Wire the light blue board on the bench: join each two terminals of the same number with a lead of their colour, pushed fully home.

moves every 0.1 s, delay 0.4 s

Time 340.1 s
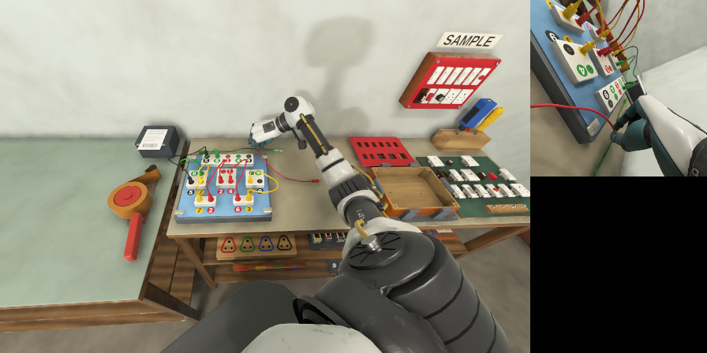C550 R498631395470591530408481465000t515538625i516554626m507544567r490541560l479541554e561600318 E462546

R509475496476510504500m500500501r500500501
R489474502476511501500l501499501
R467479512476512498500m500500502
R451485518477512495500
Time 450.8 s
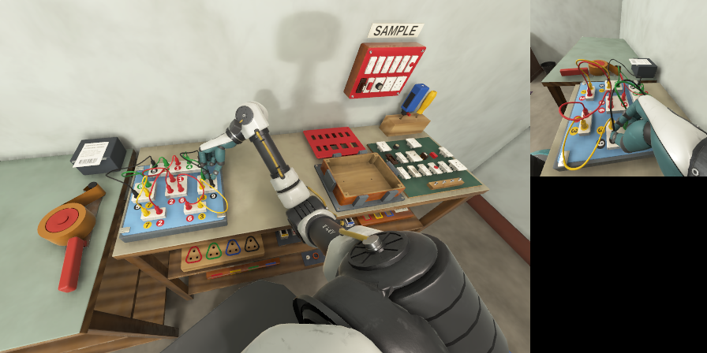C550 R464620349487585449402498522000t515538624i517554626m506544568r490541560l479540554e534614310 E462546

R499506497t500505499i500495499
R500507498t499506498i500495498r500500499
R501509499i500494498m500500499l500500499
R501511499t499508498i501493498m500500498r500501498
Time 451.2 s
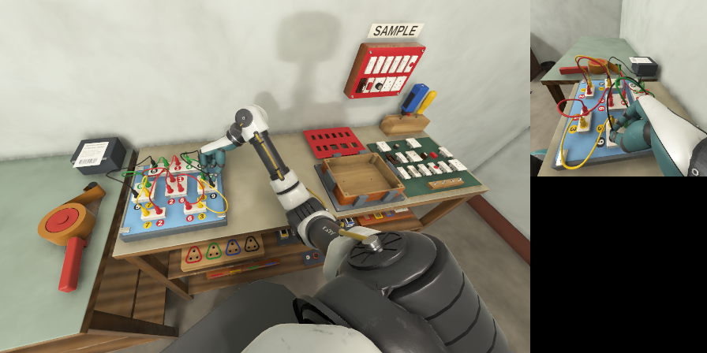C550 R464622349487585449402498522000t516538624i517554626m506544568r490541560l479540554e534615310 E462546

R501512499l500501498
R501512499m500500498r500501498
R500509498i501494497
R500509497
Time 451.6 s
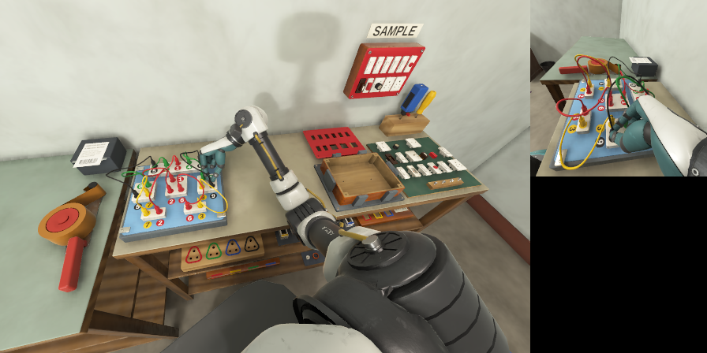C550 R463623350487585450402498522000t517539624i516553626m506544567r490541560l478540554e533615310 E462546

hold
hold
R500505497i501493498
R500502498m500500502r500499502l501499502
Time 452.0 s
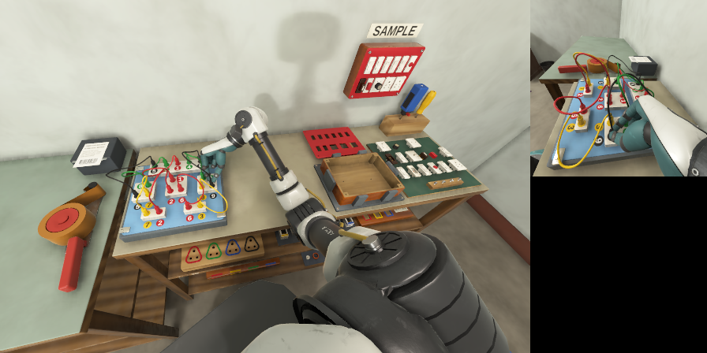C550 R463624351487585450402498522000t517538625i517552625m506544565r490542558l478541552e533615310 E462546

R499500498m500499503r500499503l501499503
R499498498500500500500m500499504r500499503
hold
R500497498r500500501l500500501
Rt500504498i501498499m500500502r500500502l500500502
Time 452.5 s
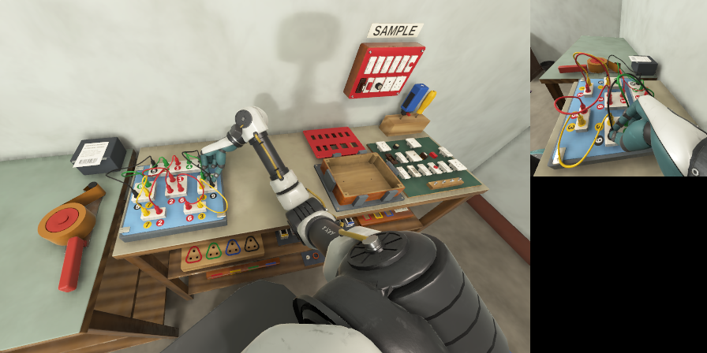C550 R464624350487585449402498522000t517539625i517553625m506544566r490542559l479541553e533615310 E462546

Rt500497500i500505500m500500504
Rt500491501i499510501m500500505r500500502l500500502
Rt500491501i498510501r500500502l500500502
Rt500493500i499506500r500500502
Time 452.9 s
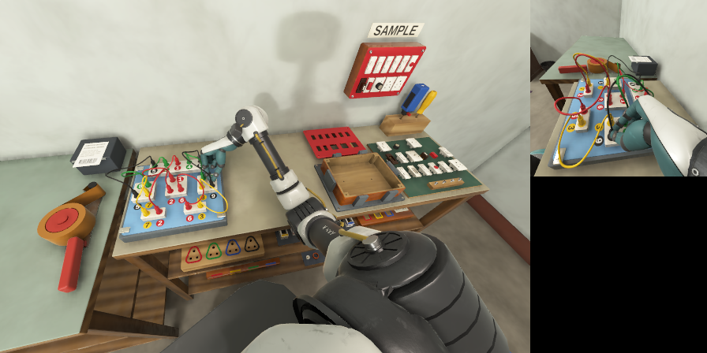C550 R464623350487585449402498522000t515541624i517551625m506543569r490541561l479540556e534615310 E462546

Rt500498500
Rr500499501l501499501
R500497500t500495500i499507500r500499501
R501490503t500493500i499510500
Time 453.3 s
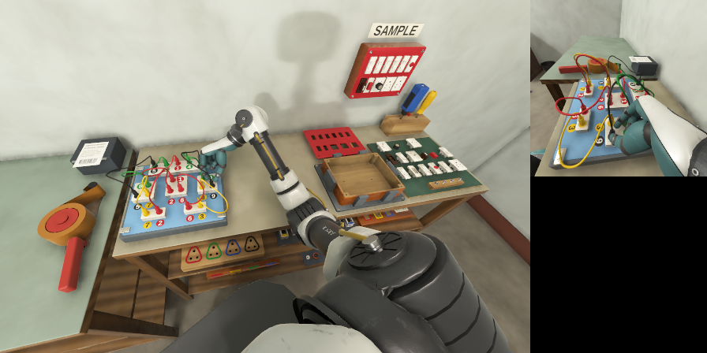C550 R464623350487585449402498522004t515533624i516561626m506543574r490541564l478540558e534615310 E462546

R502481507i499511500
R504472510
R508465510
R512457510500500499500
R516451509500501498500i500497500
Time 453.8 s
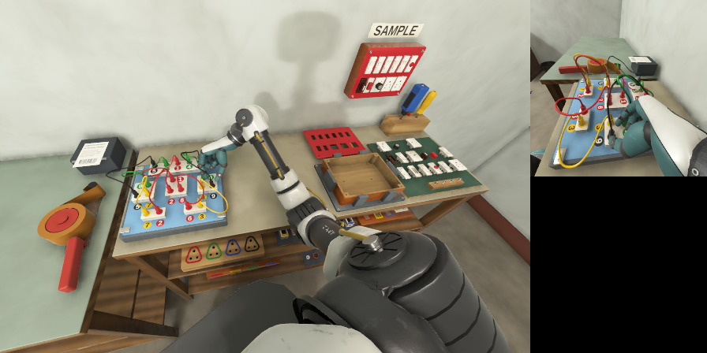C550 R464622351487585449402498522012t515528624i515566625m506543575r490540566l479539559e534614310 E462546

R522448510501502498500i500496500
R528450511501503499500
R536459513501504500500
R540472514501504500500
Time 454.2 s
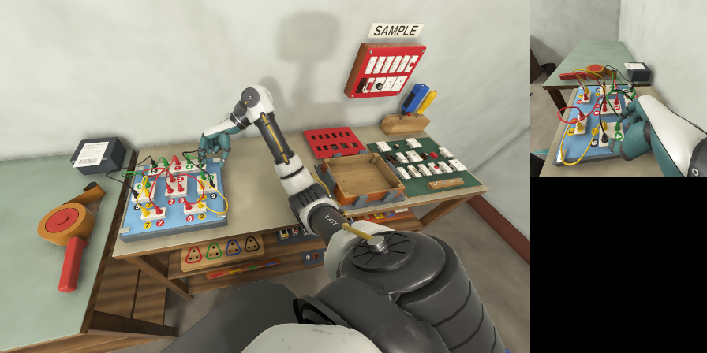C550 R467609355488585449402499522018t515525624i515573625m506543575r490540566l479539559e535607317 E462546

R539485514500503500500
R534493513500503500500
R527497511
R521498508
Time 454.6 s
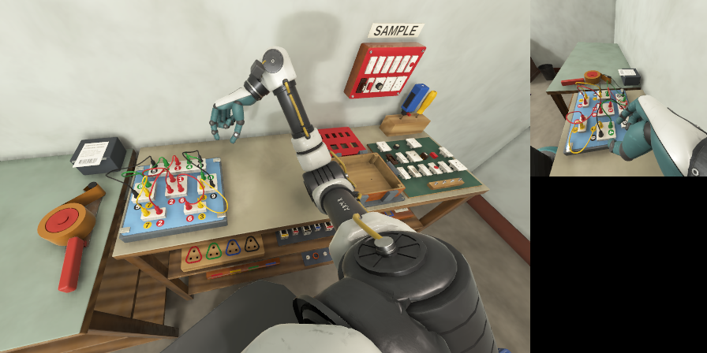C550 R479589361487586451403500526017t515525624i515570625m506543574r490540566l479539559e545595326 E462546

R511499503
hold
hold
hold
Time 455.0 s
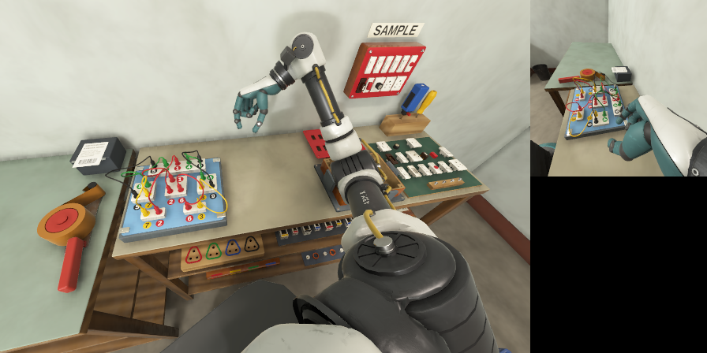C550 R493585367485586452405500530017t515524624i515570625m506543574r490540566l479539559e559588327 E462546

hold
hold
hold
hold
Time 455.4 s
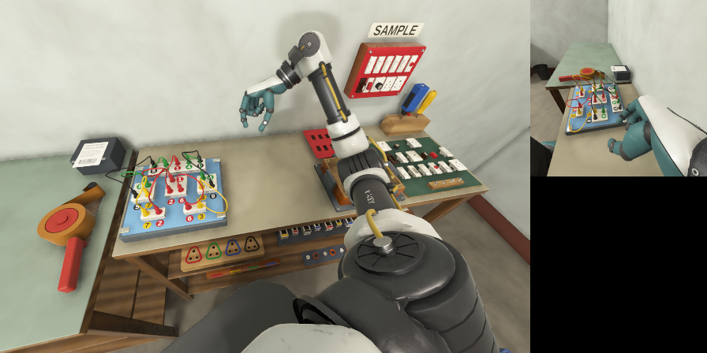C550 R496586368485586452405500530017t515524624i515570625m506543574r490540566l479539559e561586327 E462546

hold
hold
hold
hold
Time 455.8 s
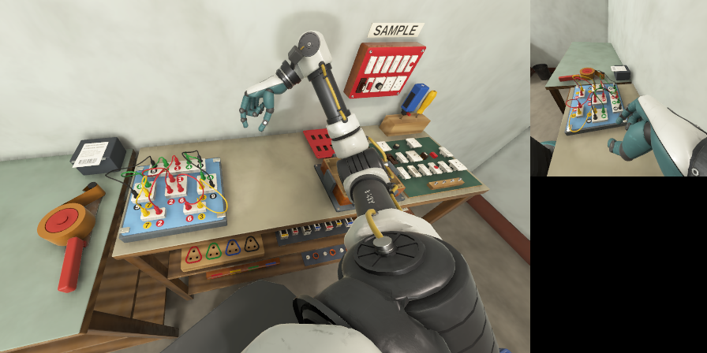C550 R496586368485586452405500530017t515524624i515570625m506543574r490540566l479539559e561586327 E462546

hold
hold
hold
hold
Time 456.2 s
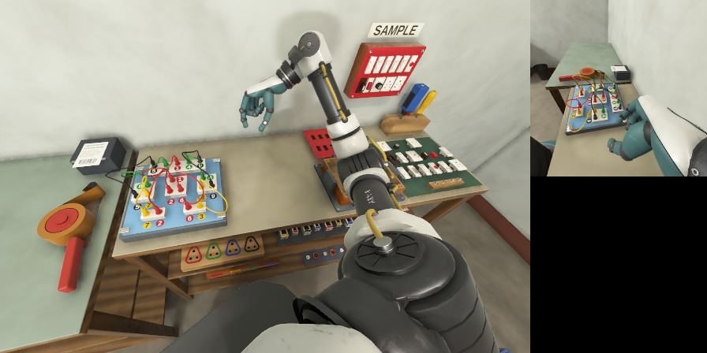C550 R496586368485586452405500530017t515524624i515570625m506543574r490540566l479539559e561586327 E462546

done
